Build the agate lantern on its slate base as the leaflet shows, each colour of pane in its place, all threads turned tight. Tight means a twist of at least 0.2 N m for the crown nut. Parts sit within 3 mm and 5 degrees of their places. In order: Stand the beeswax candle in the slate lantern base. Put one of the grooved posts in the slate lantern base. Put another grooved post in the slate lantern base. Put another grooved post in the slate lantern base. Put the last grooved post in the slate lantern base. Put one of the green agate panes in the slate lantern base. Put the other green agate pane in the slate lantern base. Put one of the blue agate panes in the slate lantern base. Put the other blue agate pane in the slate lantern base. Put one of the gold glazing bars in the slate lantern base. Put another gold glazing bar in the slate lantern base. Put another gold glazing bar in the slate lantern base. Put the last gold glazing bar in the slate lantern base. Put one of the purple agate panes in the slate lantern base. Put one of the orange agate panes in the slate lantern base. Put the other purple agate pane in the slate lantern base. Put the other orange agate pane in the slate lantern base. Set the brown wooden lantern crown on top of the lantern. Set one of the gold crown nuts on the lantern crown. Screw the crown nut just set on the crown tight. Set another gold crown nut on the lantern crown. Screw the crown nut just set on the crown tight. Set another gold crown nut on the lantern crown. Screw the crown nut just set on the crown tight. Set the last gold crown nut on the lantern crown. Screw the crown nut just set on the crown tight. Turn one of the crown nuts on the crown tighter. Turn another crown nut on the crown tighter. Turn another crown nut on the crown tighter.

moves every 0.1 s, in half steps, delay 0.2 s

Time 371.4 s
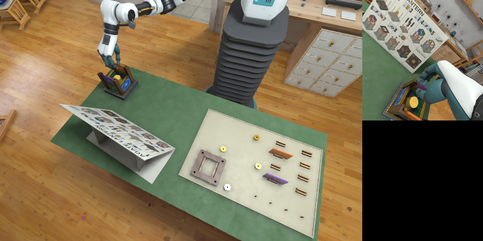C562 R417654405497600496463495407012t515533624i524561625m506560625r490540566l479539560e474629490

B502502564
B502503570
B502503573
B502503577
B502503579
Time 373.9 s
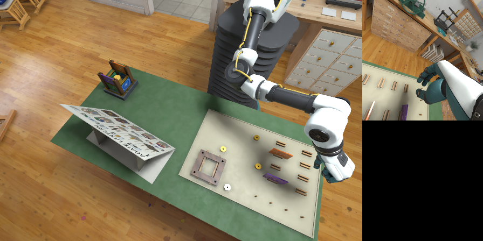C562 R612654283502600496575496434012t515533624i524561625m506560625r490540566l479539560e551629365

hold
hold
hold
hold
R491502503500516500500t500499500i500501500m500502500
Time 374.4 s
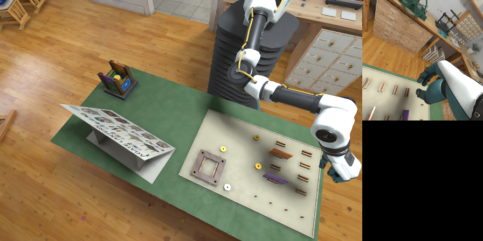C562 R615654283503600496576495435012t515533624i524561625m506560625r490540566l479539560e553629365

R476510503500534500500
R464514501502550501500
R458516502502560501500
R458520502502566501500
R458524502502566501500
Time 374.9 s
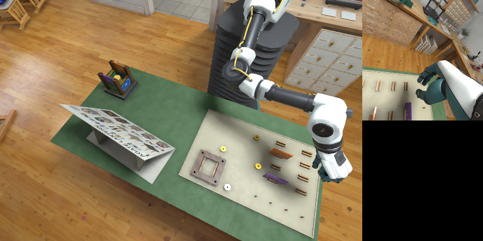C562 R610657283502600497555496417015t515532624i524562625m506562625r490540566l479539560e548629367

R458528502502566501500
R458532502502568501500
R458540502504566501500
R458550502504564501500
R461568503502558501500
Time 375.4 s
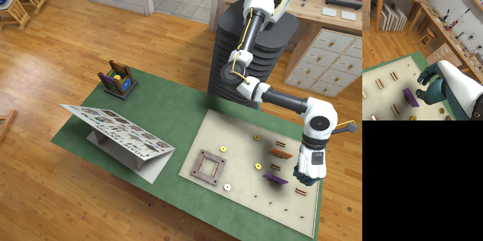C562 R598665283500600498497498400015t515532624i524562625m506562625r490540566l479539560e547635370

R470586503502548501500
R482584503500528500500
R495568503500510500500
R499550504
R501534504
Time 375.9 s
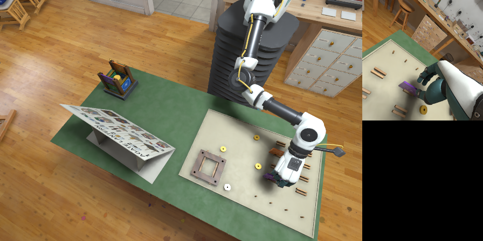C562 R590685282500600500458500409015t515532624i524562625m506562625r490540566l479539560e558647374

R501516504
R501502502
hold
hold
Rt500505500i500495500m500496500
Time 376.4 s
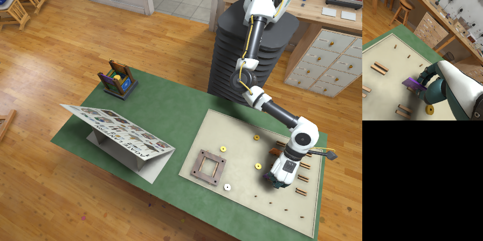C562 R590691283500600500458500409015t515532624i524562625m506562625r490540566l479539560e561650376

hold
Ri500495500m500496500
Rt500504500i500494500m500495500
Rt500504500i500495500
Ri499494500m500495500
Rt500499500i499500499m500495500
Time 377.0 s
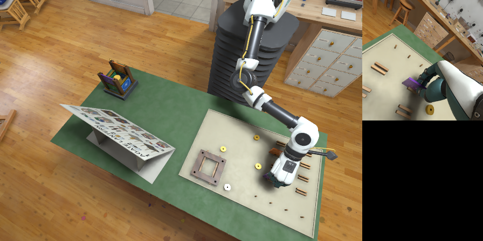C562 R590691282500600500458500409005t515537624i524556626m506557625r490540566l479539560e561650376

Rt501505498i499496498m500499499l500500499
Rt501511496i499495497m499498498r500501498l500500498
Rt502516494i499493497m499497497r500500497l501500497
R499494502t501514495i498493498m499495497r500500497
R499478504r500500497l501501497
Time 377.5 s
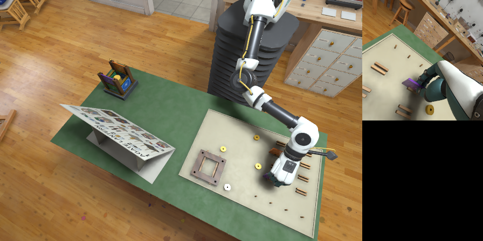C562 R590691282500600500458500409002t515537624i524553625m506554625r490540566l479539559e561650376

R499458504r500500497
R501432502r500500497l500500498
R501412502m500495498r500500497l500500498
R499416502
R499432502r500501497l500501498
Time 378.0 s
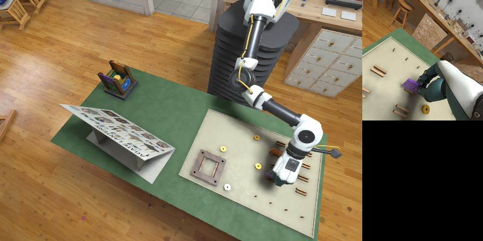C562 R590684283500600500458500409000t514538624i524553626m506554625r490540561l479540555e559648375

R499460502
hold
Rr499501498l500501498
R501496502
R501490502
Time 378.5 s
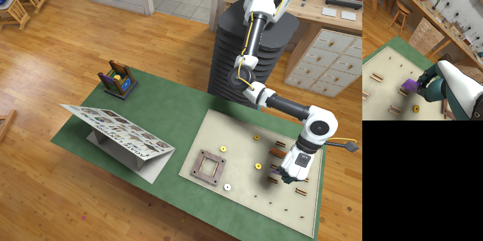C562 R590670282500600500458500409000t514538624i524553626m506555625r490541558l479540553e556642371

R501468504r500502499l500501499
R499438504
R499410502
R499396502
R501408504
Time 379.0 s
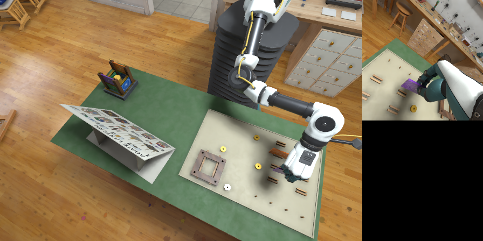C562 R590662282500600500458500409000t514538624i524553626m506555625r490543556l478542550e556640370

R501434504
R499464502
hold
hold
hold
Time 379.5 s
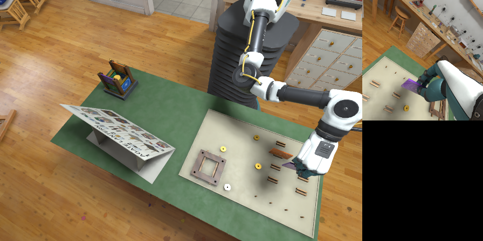C562 R590645282500600500458500409000t514538624i524553626m506555625r490543556l478542550e558633365

hold
B498499495
B494497486
B489495476
B484493466
B480491456
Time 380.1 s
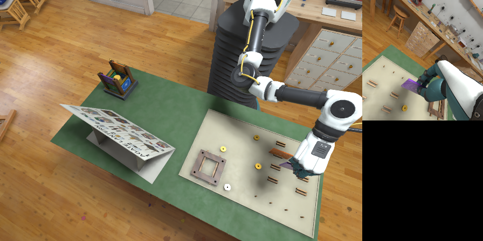C562 R586646283500600500456500410000t514538624i524553626m506555625r490543556l478542550e555633366

R498494506 B476490447
B473489440
B471488435
Rt501512496m500494497 B468487429
B466486425
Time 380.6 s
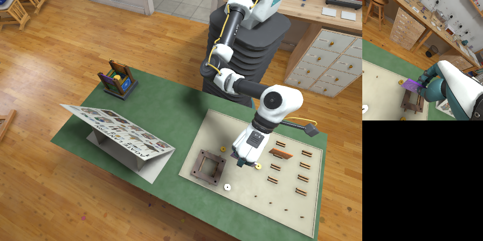C562 R540646292500600500441500419000t514538624i524553626m506555625r490543556l478542550e525633379

B464485421
B463485420
B463485419
B464486420
B466487425
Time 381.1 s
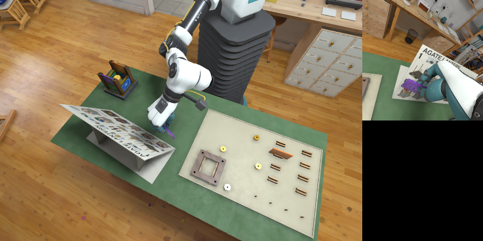C562 R472646323500600500421500439000t514538624i524553626m507555625r490543556l478542550e482633411

B467487428
B469487432
B473488439
B476490446
B479491454
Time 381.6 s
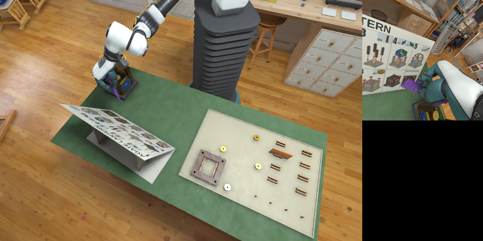C562 R417645372500600500407500463000t514538624i524553626m507555625r490543556l478542550e451633453

B483493464
B488495473
B493497483
hold
hold
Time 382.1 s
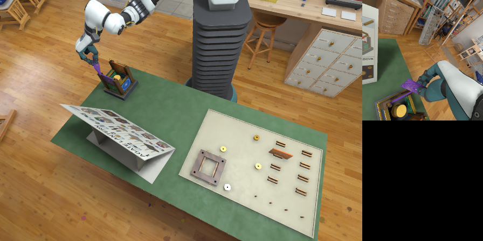C562 R392645407500600500402500478000t514538624i524553626m507555625r490543556l478542550e438633481

hold
hold
hold
hold
R508494500500486500500
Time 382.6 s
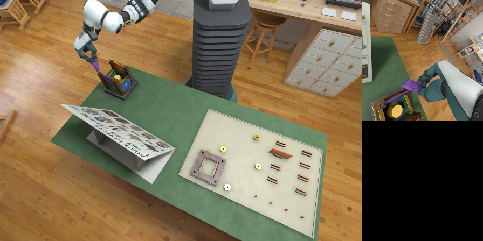C562 R390646409500600500402500480000t514538624i524553626m507555625r490543556l478542550e438633483

R514492496499470502500
R521488487499454502500
R525486479499442502500
R528484471499438502500m499493496
R527486466498438501500
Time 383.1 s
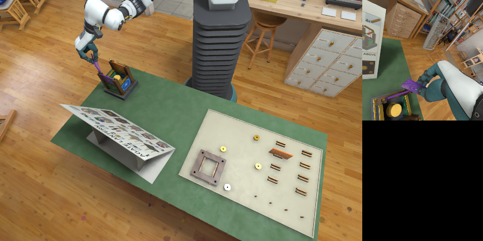C562 R392645407499600500408499461000t514538624i524553626m507555625r490543556l478542550e433629490

R528486465498438501500
R527486466498438501500
R526486468498438501500
R527486473498436501500
R526488477496436501500
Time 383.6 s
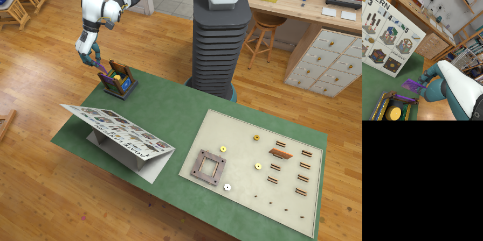C562 R399642399497600499444498417000t514538624i524553626m506554624r490543556l478542550e429620496

R526488485496438501500
R526490491496438501500
R524490497498438501500
R524492505498438501500
R523494513496438501500
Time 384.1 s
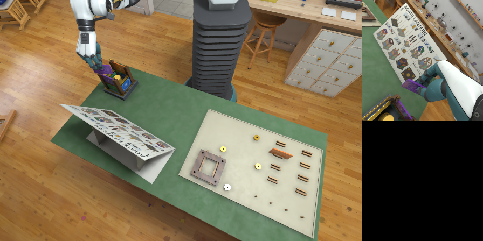C562 R405640393498600495498495400000t514538624i524553626m506554624r490543556l478542550e429619492

R522496524496438499500
R522498532498438499500
R521502542498438499500
R520510552498438499500
R517522562498442499500
